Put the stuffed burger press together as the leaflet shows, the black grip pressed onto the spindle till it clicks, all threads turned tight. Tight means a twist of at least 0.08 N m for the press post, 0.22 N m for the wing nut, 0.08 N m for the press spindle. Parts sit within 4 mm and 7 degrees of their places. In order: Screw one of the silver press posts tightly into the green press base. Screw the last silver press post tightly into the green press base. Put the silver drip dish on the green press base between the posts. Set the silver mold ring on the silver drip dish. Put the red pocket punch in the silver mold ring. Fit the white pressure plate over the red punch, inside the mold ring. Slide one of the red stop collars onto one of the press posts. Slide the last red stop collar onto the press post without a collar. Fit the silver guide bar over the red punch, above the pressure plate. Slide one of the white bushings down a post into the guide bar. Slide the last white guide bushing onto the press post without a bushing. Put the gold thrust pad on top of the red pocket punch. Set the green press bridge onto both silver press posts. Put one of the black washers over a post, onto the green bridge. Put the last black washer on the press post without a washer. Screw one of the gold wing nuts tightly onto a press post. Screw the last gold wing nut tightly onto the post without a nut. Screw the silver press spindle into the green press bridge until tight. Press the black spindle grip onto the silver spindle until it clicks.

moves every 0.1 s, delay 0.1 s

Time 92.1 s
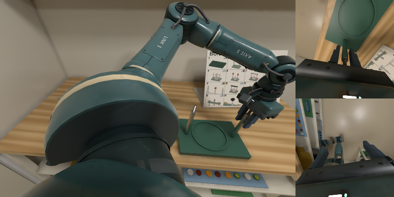C540 R590558182501600500531499405110e554501116 L590593325500600500485500599029e522516350 E572539

L500479500
L500468500
L500462500
L500459500
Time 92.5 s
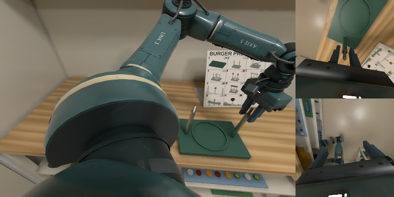C540 R590558182501600500531499405110e554501116 L590582325500600500485500599029e521512349 E572539

L500458500
L500458500
L500458500
L500458499
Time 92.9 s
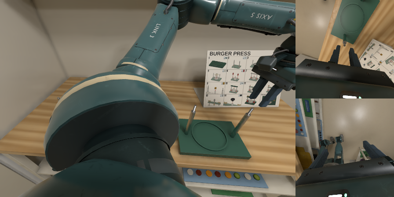C540 R590558182501600500531499405110e554501116 L590564325500600500485500599029e518506347 E572539

L500458500500499501494e500489493
L497457502500496501500
L492456504500491500500
L482465508501480500500
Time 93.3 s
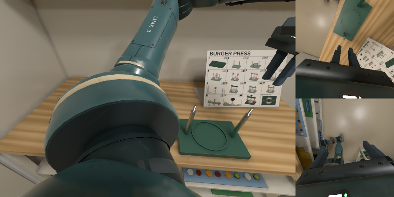C540 R590558182501600500531499405110e554501116 L589545326499600500480500598023e517500344 E572539

L473478513500471500500
L470491515500467500500
L469499516500466500500
L469505515500466501500
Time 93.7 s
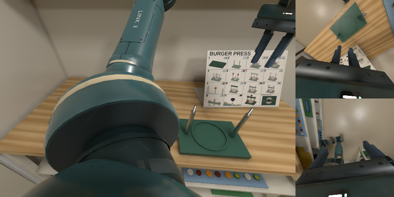C540 R590558182501600500531499405110e554501116 L577536331500600500440500580023e507496345 E572539

L469508515500466501500e470511512
L469510515500465500500e470514513
L469510515500466500500e470515511
L469511515500466500500e471517510
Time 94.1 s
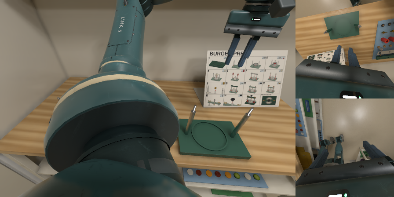C540 R590558182501600500531499405110e554501116 L563540338500600500408500539023e493500350 E572539

L470511515500466501500e472521510
L469511515500466501500
L469512515500466500500
L469511515500466500500e473525505
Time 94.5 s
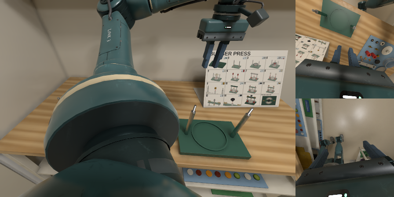C540 R590558182501600500531499405110e554501116 L549545345500600500401500487023e479510355 E572539

L471510514501467501500e474522502
L476508511501474501500e481519501
L482507509500480501500e487520502
L485506508500483501500e492522503
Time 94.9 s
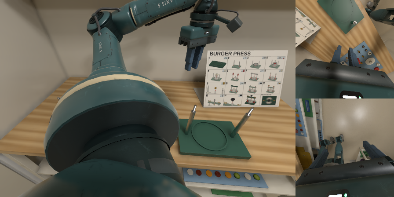C540 R590558182501600500531499405110e554501116 L538549351500600500416500446023e469521357 E572539

L485505507500484500500e493522502
L486504507500485500500e491516500
L488504506500487501500e487501496
L488505505501487501500e481487491
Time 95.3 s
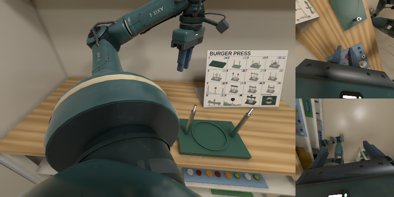C540 R590558182501600500531499405110e554501116 L532551354501600499431500427023e465530357 E572539

L487505505501487500500e477480487
L487504506500487500500e477480486
L483506509500481500500e476481483
L475509512500473500500
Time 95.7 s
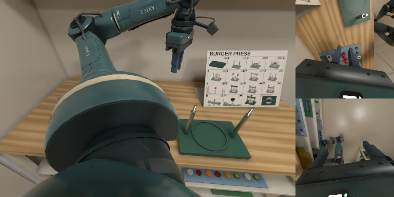C540 R590558182501600500531499405110e554501116 L526554356500600500448500414023e456523352 E572539

L470510514500468500500
L469510515500466500500
L469511515500466500500
L469511515500466500500
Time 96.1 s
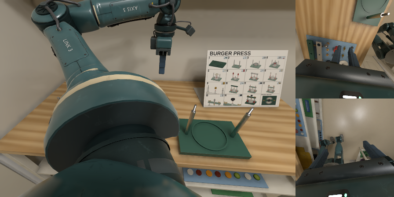C540 R590558182501600500531499405110e554501116 L513558363501600499496499400023e444515342 E572539

L469511515501466500500
L469511515501466500500
L469511515500466500500
L469511515500467500500
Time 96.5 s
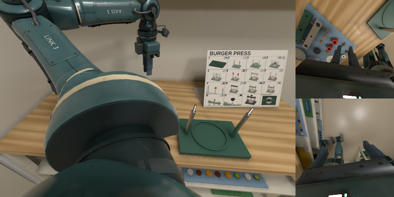C540 R590558182501600500531499405110e554501116 L499564369501600500547499412023e435510331 E572539

L469511514500467501500
L469511515500466501500e493496488
L469511515501466500500
L469511515501466500500
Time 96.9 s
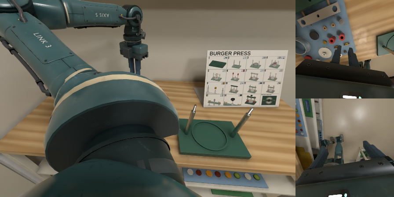C540 R590558182501600500531499405110e554501116 L485569376501600500585499447023e432508325 E572539

L469511515500467500500
L469512515500466500500
L469511515500466501500
L469511515500466501500
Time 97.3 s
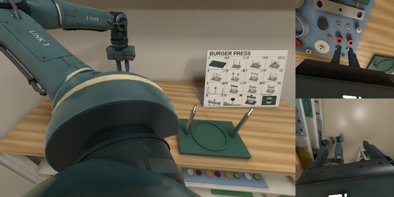C540 R590558182501600500531499405110e554501116 L471574382501600500600499497023e430506321 E572539

L469511514500467500500e499501500
L469511515501466500500e499503501
L470512515500466500500
L469512515500466500500
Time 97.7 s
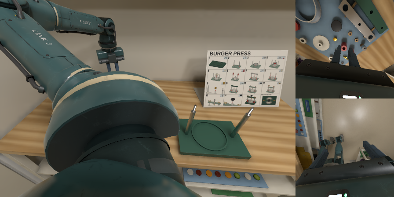C540 R590558182501600500531499405110e554501116 L458579389501600500588499547023e430505321 E572539

L469511515500466501500
L469511515500467501500
L470511515500467500500
L469511515501466500500
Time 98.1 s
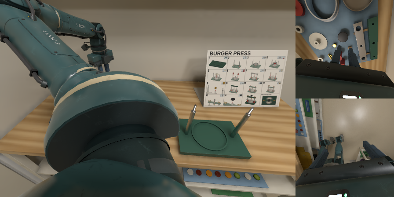C540 R590558182501600500531499405110e554501116 L444584396501600500552499585023e432506325 E572539

L469513515501466501500
L469515515500466501500
L470518515500467500500
L469522515500466500500
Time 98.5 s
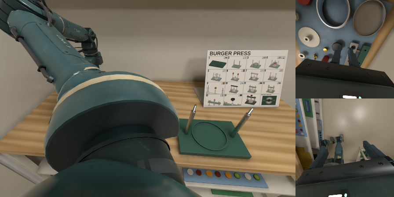C540 R590558182501600500531499405110e554501116 L430590402501600500502500600023e434510330 E572539

L471529514500469500500
L475537512500473500500
L484534508501482501500
L493524504501491501500
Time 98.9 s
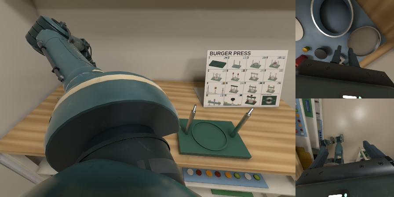C540 R590558182501600500531499405110e554501116 L418604408502600500458500591023e437522339 E572539

L498512501
L499505500
hold
hold
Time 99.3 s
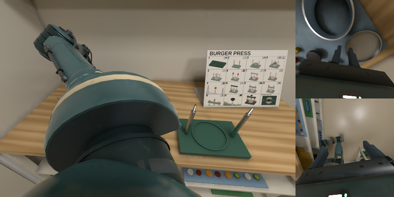C540 R590558182501600500531499405110e554501116 L417609408501600501454500589023e438527341 E572539

hold
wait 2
L499506501499500500500
L499511501
L500514501
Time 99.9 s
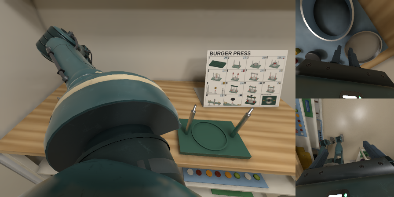C540 R590558182501600500531499405110e554501116 L417611409501600500455500589023e438528342 E572539

L499513501
L500510500
L500507500
L500504500
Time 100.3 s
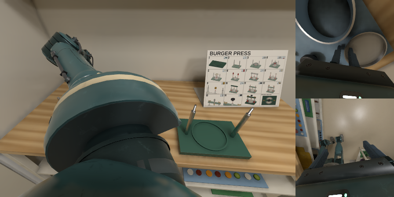C540 R590558182501600500531499405110e554501116 L416616409501600500455500589023e439532343 E572539

hold
hold
L500500500500500500477
hold
hold
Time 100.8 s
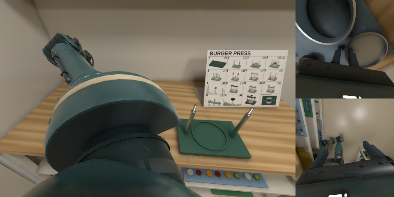C540 R590558182501600500531499405110e554501116 L416617409501600500455500589017e439533343 E572539

hold
hold
hold
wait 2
L500495500
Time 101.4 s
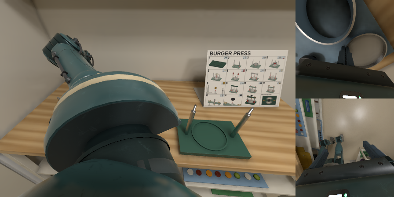C540 R590558182501600500531499405110e554501116 L416617409501600500455500589001e439533343 E572539

L500490500
L499485500
L500482500
L500484500
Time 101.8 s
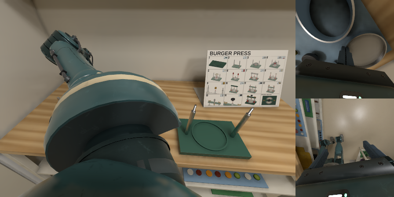C540 R590558182501600500531499405110e554501116 L416613409501600500455500589001e439530343 E572539

L500489500
L499494500
hold
L500499500
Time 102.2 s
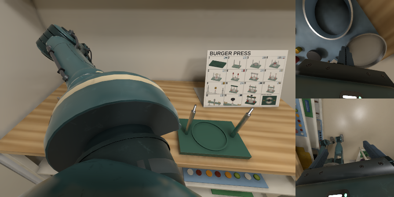C540 R590558182501600500531499405110e554501116 L416608409501600500455501589001e439527342 E572539

hold
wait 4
L502488498501501500500e495491494
L507476496501504500500e493481490
L518469490500511501500e494470485
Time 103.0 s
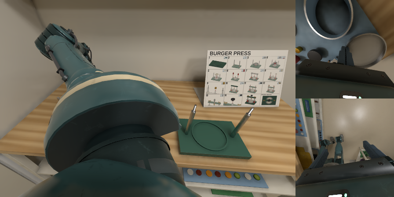C540 R590558182501600500531499405110e554501116 L417606408501600500455500589001e438526341 E572539

L530469485500518500500
L538472482500522500500
L542478479500524500500
L544483478500526500500
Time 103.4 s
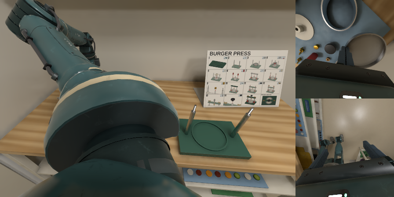C540 R590558182501600500531499405110e554501116 L429593403500600500478500598001e436511333 E572539

L545486478500527499500
L546488477500527499500
L546489477500527500500e499488487
L546488477500527500500
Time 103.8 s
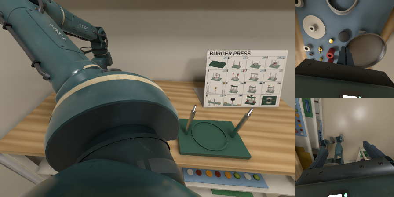C540 R590558182501600499531499405110e554501116 L449586393500600501519499598001e436501325 E572539

L546488477500527499500
L545488477500526499500
L544488477500526499500
L545489477499527499500
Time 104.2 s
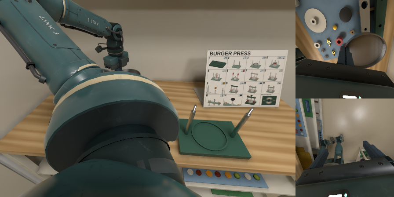C540 R590558182501600500531499405110e554501116 L469581383500600501557499582001e437497321 E572539

L546489477499527500500e498507506
L546488478500527500500e495515511
L546488478500527499500
L545489478500526499500
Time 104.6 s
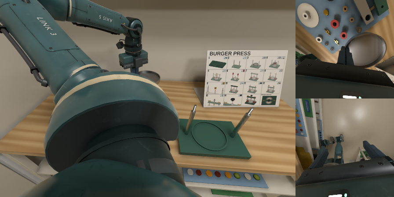C540 R590558182501600500531499405110e554501116 L489576372500600501585500552001e437499324 E572539

L545489477500526499500
L546488477499527499500
L546488477499527499500
L546489477500527499500
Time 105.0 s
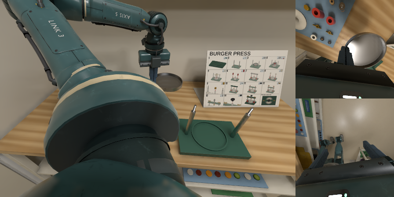C540 R590558182501600500531499405110e554501116 L509571362500600500599500513001e442501332 E572539

L545489477500527499500
L546488477499527499500
L546489478499526499500e537512527
L544493479500525499500e540505521
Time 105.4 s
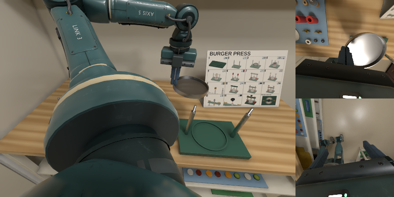C540 R590558182501600500531499405110e554501116 L529566352500600500596500472001e455506345 E572539

L541496480500524499500e540492511
L540505480499523499500e541484504
L539518480499523499500e543485501
L530531486500517499500
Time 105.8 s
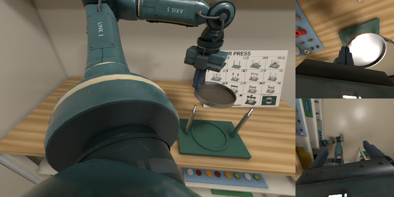C540 R590558182501600500531499405110e554501116 L547565343499600500578500438001e473504351 E572539

L517540492500509498500
L506543497500504498500
L501542500
L501541501
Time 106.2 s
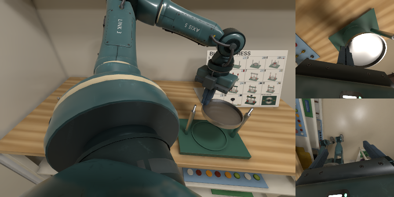C540 R590558182501600500531499405110e554501116 L556581339500600500566500425001e486503352 E572539

L500541500
L499540500
L500537500
L500529500
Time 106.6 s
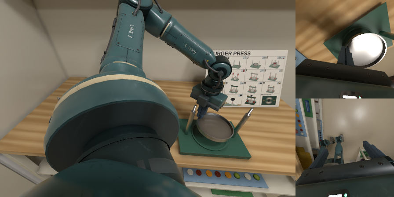C540 R590558182501600500531499405110e554501116 L556600339500600500566500425001e493507354 E572539

L500518500
L500509500
hold
L500500500
